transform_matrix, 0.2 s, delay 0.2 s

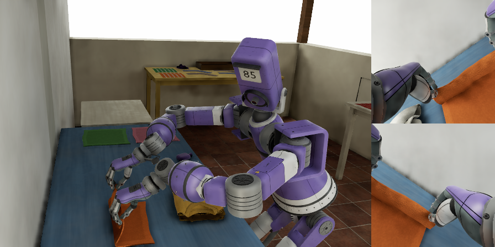R 634 -104 899, 26 0 -97, 97 0 26, 1, tips 16 43 122, 20 59 125, 4 59 126, -13 53 121. L 635 104 899, 26 0 -97, -97 0 -26, 0, tips 17 -44 122, 21 -59 125, 4 -56 124, -13 -53 122. Base. Camera 715 1058 1560, -27 -91 -32, -96 27 5
right matrix: 0.003 0.966 0.257 0.634 1.000 -0.003 0.001 -0.104 0.002 0.257 -0.966 0.899; gripper: 0.001; thumb: 0.016 0.043 0.122; index: 0.020 0.059 0.125; middle: 0.004 0.059 0.126; ring: -0.013 0.053 0.121
left matrix: 0.001 -0.966 0.258 0.635 -1.000 0.000 0.003 0.104 -0.003 -0.258 -0.966 0.899; gripper: 0.000; thumb: 0.017 -0.044 0.122; index: 0.021 -0.059 0.125; middle: 0.004 -0.056 0.124; ring: -0.013 -0.053 0.122
base: 0.000 0.000 0.000

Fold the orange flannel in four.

right matrix: 0.002 0.953 0.302 0.595 1.000 -0.002 -0.001 -0.104 0.000 0.302 -0.953 0.874; gripper: 0.000; thumb: 0.017 0.052 0.119; index: 0.020 0.049 0.122; middle: 0.004 0.055 0.124
left matrix: -0.005 -0.953 0.303 0.595 -1.000 0.005 -0.002 0.105 0.000 -0.303 -0.953 0.874; thumb: 0.017 -0.052 0.118; index: 0.020 -0.050 0.122; middle: 0.005 -0.054 0.123
